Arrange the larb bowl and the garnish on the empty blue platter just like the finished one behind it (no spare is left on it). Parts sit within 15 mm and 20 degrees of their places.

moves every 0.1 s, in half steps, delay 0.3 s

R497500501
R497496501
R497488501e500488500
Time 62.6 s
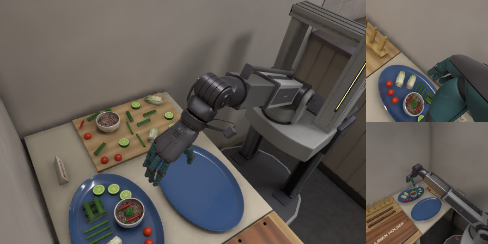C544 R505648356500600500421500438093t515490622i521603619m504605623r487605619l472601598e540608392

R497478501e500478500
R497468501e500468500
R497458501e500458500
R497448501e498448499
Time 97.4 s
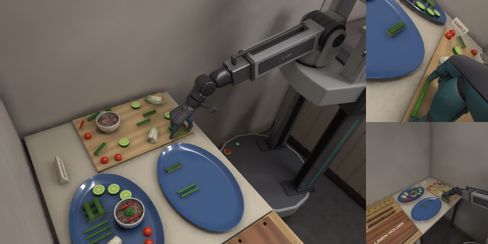C544 R515713452503600502415504448042t515505622i516592622m507532576r492529569l484531560e557654478

R502472440t501506500i500493501r499500497
R503482416500498500500t501507500
R503492406
R503498406
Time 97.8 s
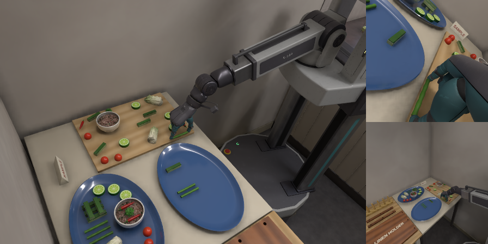C544 R516708444503600502415503448040t515507622i515592622m507532573r492529567l483531559e557650472

R503500406
R504498404
R506500405
R505502407
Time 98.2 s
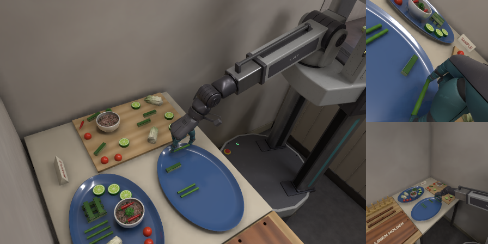C544 R517708426503600502415504447040t515507622i515591622m507532573r492529566l483531558e557649458

R503504406498498499500
R503510412
R503524436
R501536463
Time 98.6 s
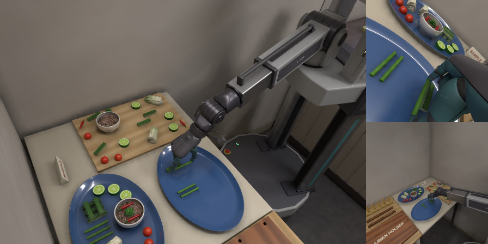C544 R518708402503600502416504446040t515507622i515591622m507532573r492529566l483531558e556650435

R500528485
hold
Rt499507500r500501498
hold
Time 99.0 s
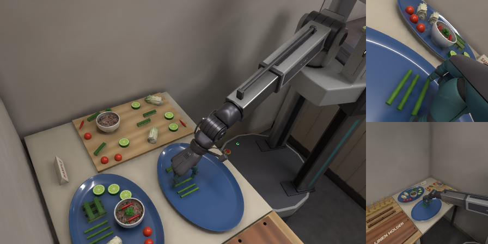C544 R518714392503600502416504446040t515507622i515591622m507532573r492529566l483531558e556656426

Rt499505500i500496501
R498504504t500502500i500499500r500499500l500500501
R499508506t501500500i500499500l499500500
Rt501499500i500501500l501500500
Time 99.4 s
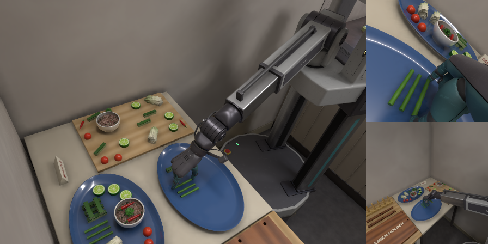C544 R519714392503600502416504446040t514507622i515592622m507532573r492529566l483531558e556656426

R499504502t501499500l501500500
R497502501t500499500i500501500
Rt500497500i500502499
R499498502
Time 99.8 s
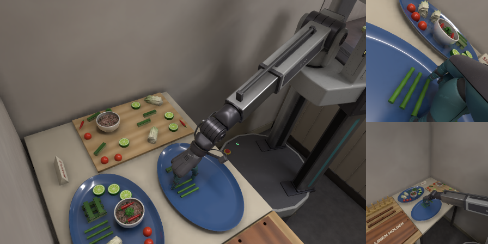C544 R519715393503600502416504446042t515505622i515593621m507532573r492528566l483531558e556657427

R499494502m500500501r500500501l500500501
R499478502t500497500m500501507r499502505l500500506
R499464502t500497500m500502509r499501506l500500505
R499470502t500497500m500503509r500500505l501500506
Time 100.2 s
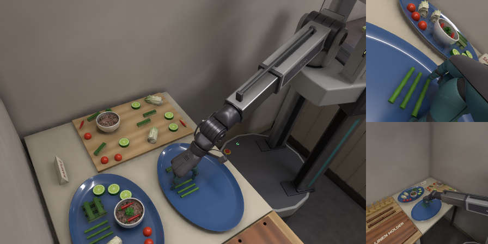C544 R519715393503600502416504446046t515503622i515595621m507532573r492528566l483531558e556656427

Rm500503507r500500505l500502507
Rr500501503
Rr500501502
R495496502t500501500i500498501m499501501r500502502l500501503
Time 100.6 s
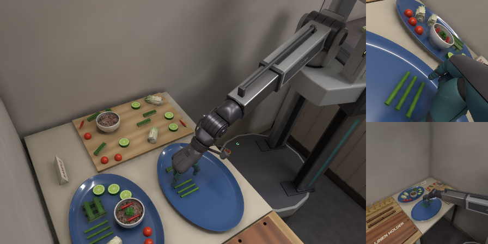C544 R519710393503600502416504446051t515499622i515595621m507535584r492529574l482531566e556652427

R482472512500498500500t500505500i500495501
R466448524t500508500i500492502m500500501
R442452543500496500500t500510500i500490502
R422472556500496500500t500510500i500490501
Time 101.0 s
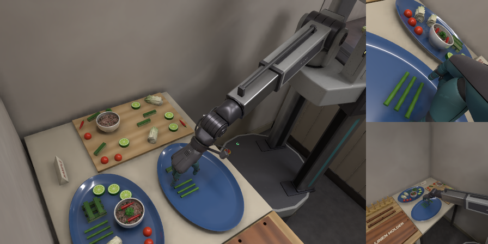C544 R517707394503600502416504446049t515501622i515593621m506537586r492531578l482532570e555650428

R412488562500496500500t500508500i500496501
R411498566500496500500t500502500
R409500565500496500500t500499500i500495500m500499498r500499498l501500499
R410500564501496503500t500494500i499500500m499500500r500499500l501500500
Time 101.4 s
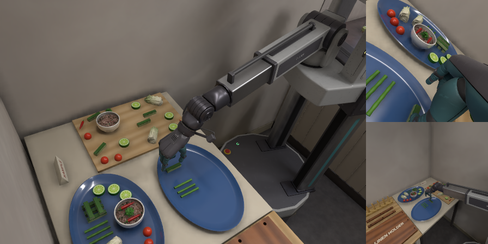C544 R502700405503600502418504443032t515512622i515582623m506536587r492532578l482532570e542644437

R410498564501496503500t500499500i499499500
R411498564500496500500t500504500m500501501l500500501
R411500564500496500500t500506499i500496500m501500499r500500499l501500500
R412500562500496500500t500502500i500502500m501500500r500500499l500500501
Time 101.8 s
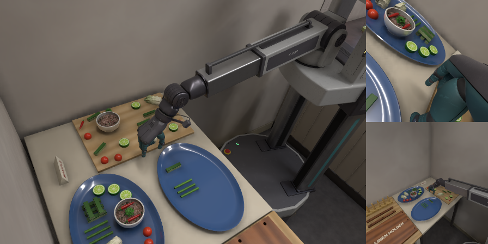C544 R485700417503600502419503441033t515510622i515581623m506536586r492531578l482532570e528644445

R418500559500496500500t500501500i500501500
R430500551t500503500i500499500m500500499r500500499l500500499
R461500531t500500499i500502500m499500500r499500500l500501500
R486500512t500499500
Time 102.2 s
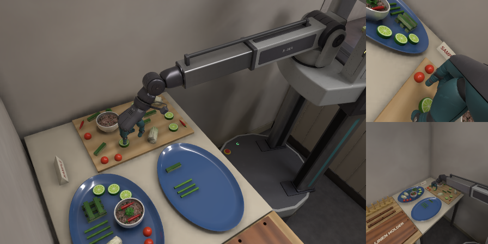C544 R464700432503600502422504438030t515514622i515581623m507536586r492531578l482532570e505644459

Rt500504499i500498500m500499499r500500499l501500500
Rt501507499i501493500m500498496r501499496l501499496
Rl502499496
Rt500496501i500502500m500501502r500500501l500500502
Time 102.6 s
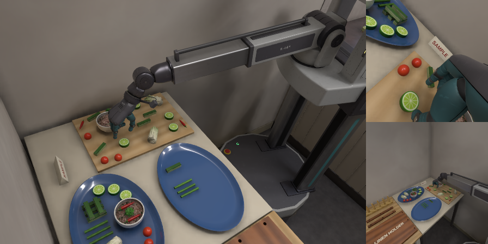C544 R459700436503600502422504438028t515516622i515582623m506536586r491531578l482533570e500645463

R500514500i499504500m500501503
R502540501i499504500m500501503l500501502
R502554501m500501501l500501501
R500554500499498502500
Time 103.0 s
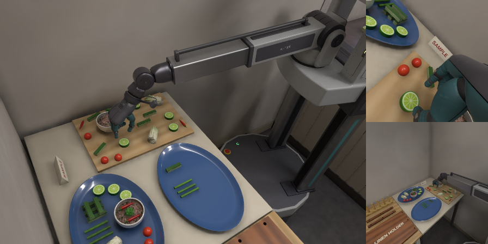C544 R459701435503600502422504438023t515518622i516578623m506535585r492531577l482532568e501645463

R500540500i500501500l500500501
R499518502
Ri500501500
hold
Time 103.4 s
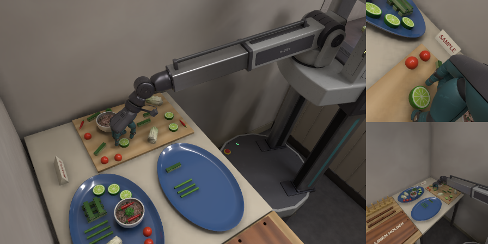C544 R460712435502600502422503437029t515515622i515581623m506536586r492531578l482532570e501655463

hold
Rt500503500
Rt500506500i500496500
Rt500509500i500493500
Rt500508500i500492500
Ri500492500
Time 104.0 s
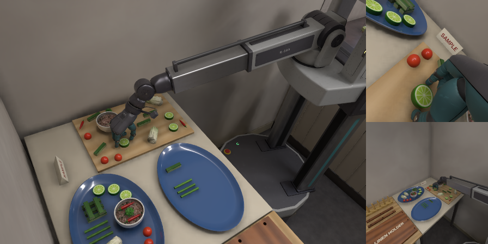C544 R460713435502600502422503437026t515517622i515581623m506536587r492531578l482532570e501656463

Rt500495499
Rt500499498i501491499m500498497r500499497l501500498
R500496500i501494499m500498496r500499496l502499496
R502470501t501509499i501491499m500498496r500499496
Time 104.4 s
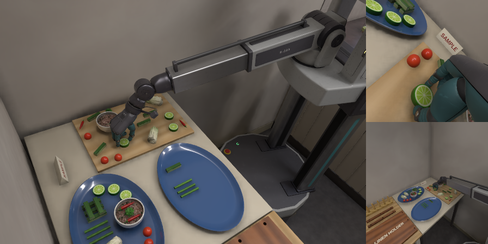C544 R460713435502600502422503437020t515521622i515574623m506536587r492531578l482532570e501656463

R509446499m500498496r500499496l501499496
R540446493m500498496r500499496l501499497
R574460486t500507499i500492499m500499496r500499496l501500497
R592478483m500499497r500499496
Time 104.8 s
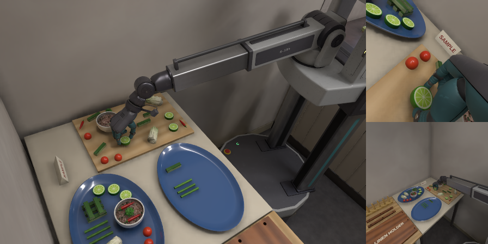C544 R461707435502600502422503437018t515519622i515571623m506534582r492530574l483531566e502650463

R597490481m500500497l500500498
R596498480
R598500479
R596502480m500500499r500501498
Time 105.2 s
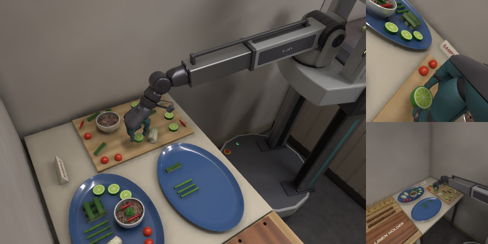C544 R479701431502600502422503437017t515519622i515570623m506533578r492529570l483531562e520645460

R595508482
R592522483
R583536483
R555550489
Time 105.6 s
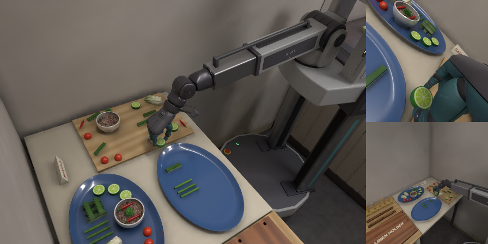C544 R500702427502600502422503437017t515519622i515570623m506533576r492529569l483530561e540645457

R527554494
R509538499
hold
R497500501
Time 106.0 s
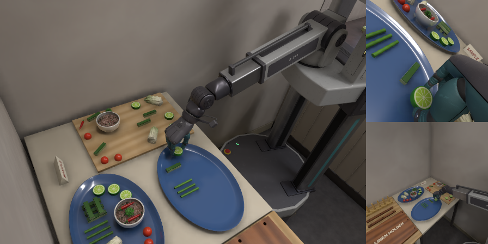C544 R513712424502600502422503437017t515519622i515570623m507533576r492529569l483530561e552653456

hold
hold
R494504499t500505499i501494499
R491508496500502500500t500502500i500498500
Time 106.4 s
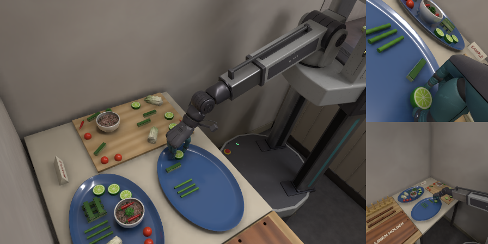C544 R513713424502600502422503437017t515519622i515570623m507533576r492529569l483530561e552655456

R493506497t500499500i500501500r500500501
R496504500r500500501
Ri500501500r500500499
R499500502t500499500i500501500r500500499
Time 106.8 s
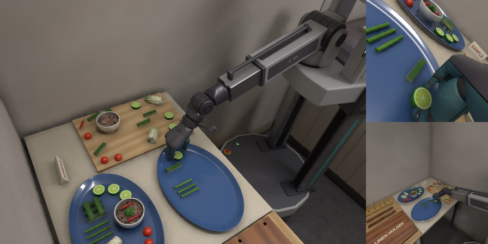C544 R512715423502600502422503438019t515518622i515571623m507533576r492529569l483530561e551656455

R499496502t500497500i500503500
R499490502t500493500i500509500m500501503r500500502l500500502
R496464509501504498500t500495500r499501503l499501504
R495440522501510498500t500498500m500501503l500501505
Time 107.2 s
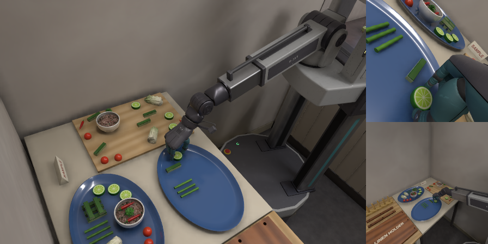C544 R512715423502600502422503438021t515516622i515573623m507533576r492529569l483530561e551656455

R492446553500522500500t500502500m500501503r499501503l500501505
R485464585500534500500m500501503r500501503l500502504
R481482601500540500500t500502500m500501503r500501503l500501502
R480494607500544500500m500501503r500501502l500501502
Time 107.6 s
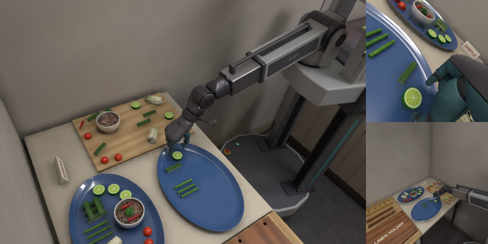C544 R512705429503600502417503445030t515513622i515581623m507534580r491530573l482531566e552647458

R480500607500548500500m500501503r500500502
R480500607502548501500m500501503l500500502
R480502607502546501500
R481502605502542501500m500501502l500500502
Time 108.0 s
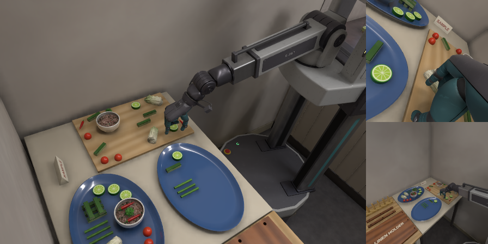C544 R508702450503600500403503474029t515514622i515581623m507535584r491532577l482532568e554645472

R483502595503534499500
R485502581501528498500
R489502550502516501500
hold
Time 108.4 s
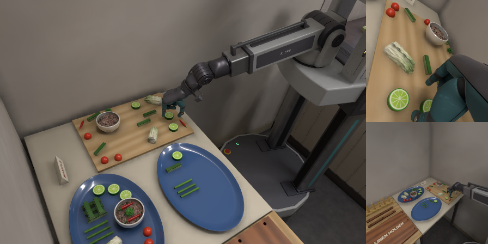C544 R505702470503600499400503501029t515514622i515581623m507536586r491531578l482532570e554645480

hold
hold
R499500502
R499504502
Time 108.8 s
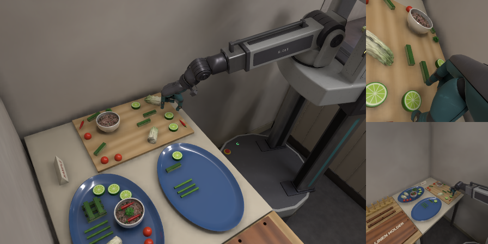C544 R503702478503600500401503511029t515514622i515581623m507537586r491531578l481532570e553645486

R497524501
R498542499
R500548500
R499540502
R499524502
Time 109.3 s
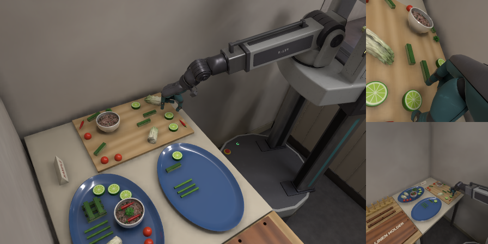C544 R503706479503600500401503511029t515514622i515581623m507537586r491531578l481532570e553649486

hold
hold
hold
R497500501498500499500t500503500
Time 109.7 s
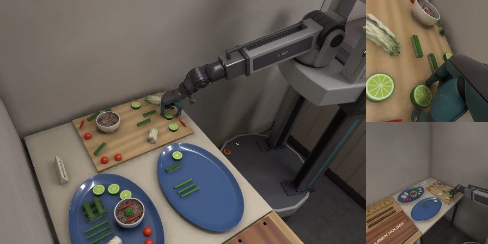C544 R503713478503600500401503511029t515514622i515581623m507537586r491531578l481532570e553654486

Rt500506500i500497500
Rt500509500i500494500
Rt500508500i500492500
Ri500493500
Rt500495500i500494500
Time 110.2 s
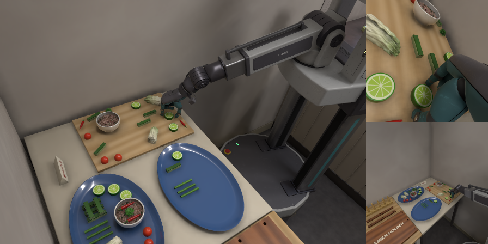C544 R503713478503600499401503511024t515518622i515579623m507537586r491531578l481532570e552653486

Rt501500499i501490499m500499498r500499497l501500498
R501498498i501492499m500498496r500499496l502499496
R504478491501504498500t501509498i501490499m500498496r500499496
R508456477501508498500m500498496r500499496l501499496
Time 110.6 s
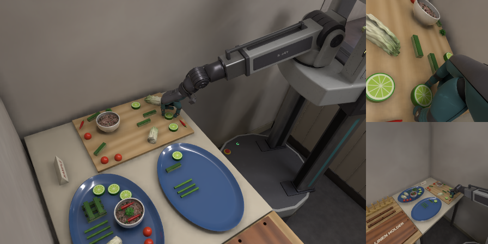C544 R503713478503600499401503511021t515519623i515573623m507537586r491531578l481532570e552653486

R519458450500514500500m500498496r500499496l501500497
R532474426500518500500t500507499m500499496r500499496l501500497
R535488413500522500500m500499496r500499496l501500497
R537496409500526500500
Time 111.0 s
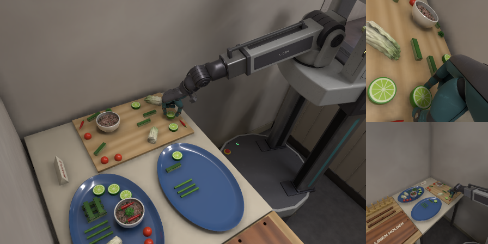C544 R505707475504600499401504515018t515519622i515570623m507534581r492530573l483531565e555648480

R536500411500526500500
R538500412498526499500m500500498r500500497
R537502414498526499500
R535504413499526497500
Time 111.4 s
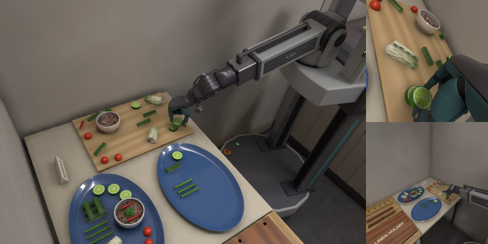C544 R513704456503600499405503532018t515518622i515569623m507533577r492529570l483531561e561647460

R534512415499524497500
R533522418498520499500
R523538440498516499500
R512546468501510498500
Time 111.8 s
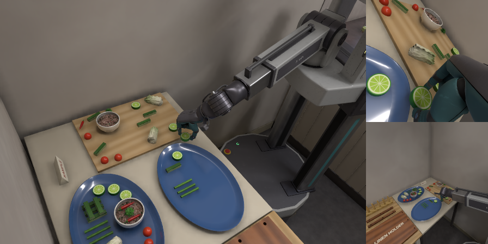C544 R521705436503600499414503550018t515518622i515569623m507533576r492529568l483531561e565648440

R506532487501504498500
hold
R499500502498500499500
hold
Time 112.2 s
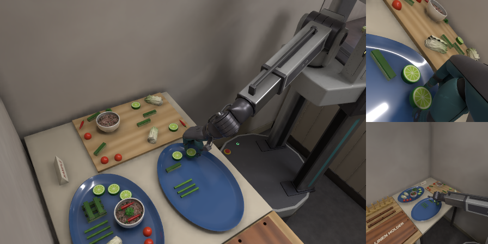C544 R526713425503600499419503559018t515518622i515569623m507533576r492529568l483531561e566655429

R497500503
R493500506
R490500509
R492500508
